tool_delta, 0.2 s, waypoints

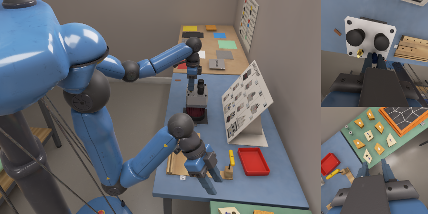R 151 618 439, 47 84 -28, -55 2 -84, 41. L 142 623 1033, 0 100 0, -12 0 -99, 17. Base. Camera 1650, -2 59 81, 100 3 0

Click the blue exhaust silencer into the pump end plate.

R500500500500501500500 L500500505500500500483 B500500500
